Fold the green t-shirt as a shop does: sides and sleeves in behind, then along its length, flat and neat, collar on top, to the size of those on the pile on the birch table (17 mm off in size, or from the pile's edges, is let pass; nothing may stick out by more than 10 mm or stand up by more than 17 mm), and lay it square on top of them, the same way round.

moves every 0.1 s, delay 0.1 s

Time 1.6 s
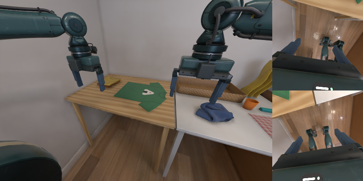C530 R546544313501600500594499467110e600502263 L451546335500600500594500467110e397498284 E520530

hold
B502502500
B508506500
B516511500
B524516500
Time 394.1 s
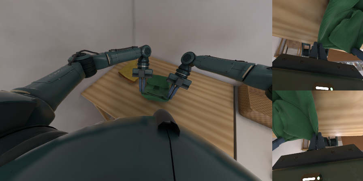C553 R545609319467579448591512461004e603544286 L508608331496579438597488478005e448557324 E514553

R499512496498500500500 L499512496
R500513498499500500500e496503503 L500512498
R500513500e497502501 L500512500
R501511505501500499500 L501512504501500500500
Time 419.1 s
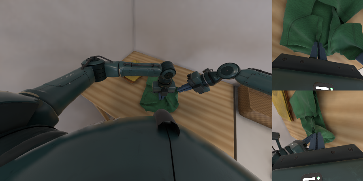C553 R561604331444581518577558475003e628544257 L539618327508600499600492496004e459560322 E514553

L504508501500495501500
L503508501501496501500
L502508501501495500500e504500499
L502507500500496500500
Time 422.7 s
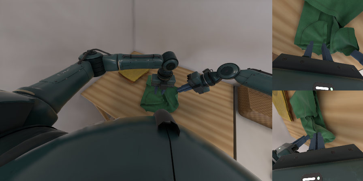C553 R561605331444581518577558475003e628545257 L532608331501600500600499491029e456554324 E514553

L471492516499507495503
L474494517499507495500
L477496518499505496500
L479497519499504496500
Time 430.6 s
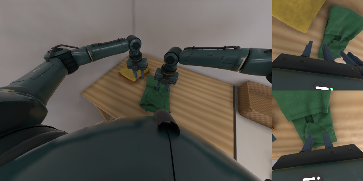C553 R539609337500600500595500468034e596532291 L506604357515599495594484470035e431552324 E514553

R521501509501500501500 L509505503502500504500
R521502509 L510506503502500504500
R519502510500500501500 L510507504501500504500
R517502510500500501503 L510506504501500503500
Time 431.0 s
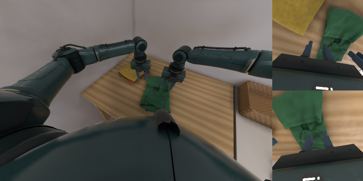C553 R549609341498600501595502469034e601534288 L510607358509600497595490469035e438552325 E514553

R515503508 L510505503501500503500
R513504507 L509505503501500502500
R511503507501500501500 L507505503501500502500
R509503506 L506504502501500502500
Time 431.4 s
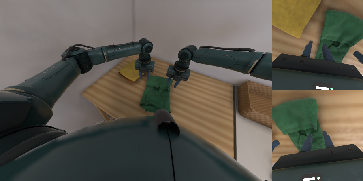C553 R555610345497600501595503469037e602535287 L514609360505600498595495469035e445552325 E514553

R506502503 L504502501
hold
hold
hold
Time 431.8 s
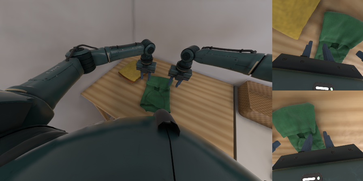C553 R558611346496600501595504469037e603536287 L516610360503600499595497469035e448552325 E514553

R498502501 L502502501500500499500
R495505503500500501500 L504505501
R494508504 L505508501499500499500
R494510504501500502500 L505511502499500498500
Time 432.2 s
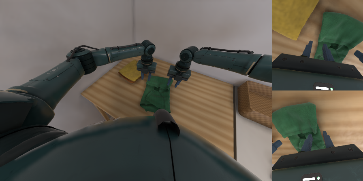C553 R557613347496600501595505469037e602537287 L517612361504600499595496469035e448553325 E514553

R495511504501500502500 L504512502499500497500
R496512503501500502500 L504513502
R496513502e497505501 L504513501500501498500
R498513502500500501500e496505502 L503514500
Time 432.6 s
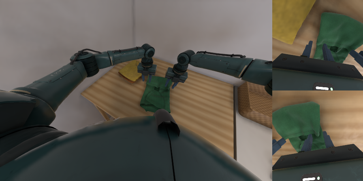C553 R555618348493600502595508469037e601540288 L519617361507600497595492469035e450556324 E514553

R499513502e496505502 L501513500
R500513500 L501512501
R500510500 L500509501
R500508500 L500507500
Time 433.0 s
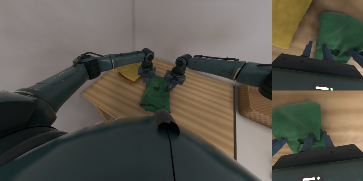C553 R554623349492600502595508469037e599543289 L519623362508600497594491468035e451559323 E514553

L500504500
R500501500
L500500500
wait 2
R500500500500500500495 L500500500500500500496
R499500500
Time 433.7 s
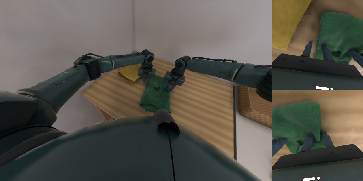C553 R554625349492600502595508469037e598544289 L519624362508600498594491468035e452560323 E514553

R499500500500500500497 L501500500
R499500500500500500490
hold
R500500500500500500505 L500500500500500500496
